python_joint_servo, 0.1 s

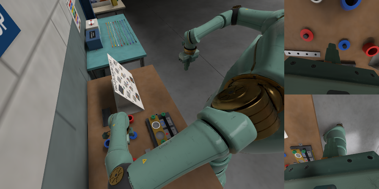R joints 80 41 -94 116 108 -101 127, 375 -156 233, 0 0 -100, -35 -94 0, 0. L joints 46 68 -76 99 90 -77 106, 362 403 94, -1 0 -100, 78 -63 0, 0. Torso joints 511. Base. Camera 56 500 806, 51 -41 -76, -71 -70 -10
right.servo_j([1.391, 0.723, -1.633, 2.029, 1.884, -1.761, 2.224])
right.gripper.move(0.000)
left.servo_j([0.799, 1.187, -1.324, 1.719, 1.572, -1.337, 1.845])
left.gripper.move(0.000)
torso.move(0.511)
base.move(0.000, 0.000, 0.000)

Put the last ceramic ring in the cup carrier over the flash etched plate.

right.servo_j([1.391, 0.722, -1.634, 2.028, 1.885, -1.761, 2.225])
left.servo_j([0.772, 1.200, -1.301, 1.557, 1.626, -1.264, 1.602])
